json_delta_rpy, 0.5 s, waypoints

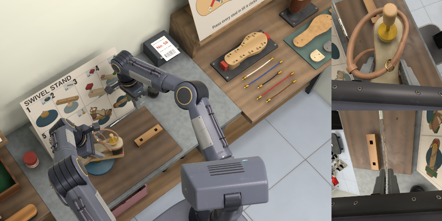R 590 -212 934, -36 -1 -93, 93 3 -36, 4. L 529 11 927, -23 -45 -87, -89 45 0, 51. Base. Camera -161 325 2590, 35 -32 -88, -62 -78 4

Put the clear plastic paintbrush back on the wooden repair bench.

{"right": {"position": {"x": 2.6, "y": -0.4, "z": 0.0}, "rotation": {"roll": -0.4, "pitch": 2.8, "yaw": 0.1}, "grip": 0.00}, "left": {"position": {"x": -0.6, "y": 0.3, "z": -1.2}, "rotation": {"roll": 0.1, "pitch": 0.1, "yaw": 0.0}, "grip": 0.30}, "base": {"forward": 0.1, "left": -0.1, "turn_left": 0.0}}
